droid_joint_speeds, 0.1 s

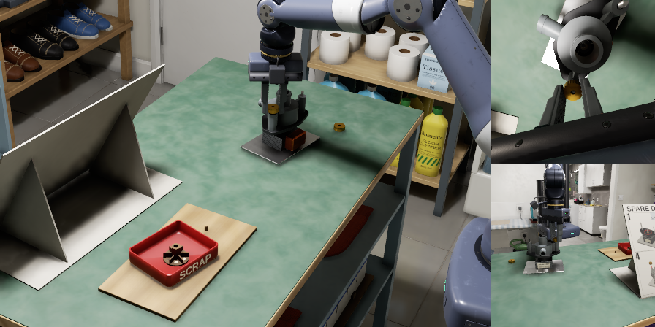R joints 22 54 50 0 76 44, 612 -224 124, 0 0 -100, -91 -41 0, 24. Torso joints 527. Camera 159 1270 969, 27 -80 -54, -94 -34 3

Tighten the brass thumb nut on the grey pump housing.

[0.00, 0.00, 0.00, 0.00, -0.01, 2.22, 1.00, 0.000]
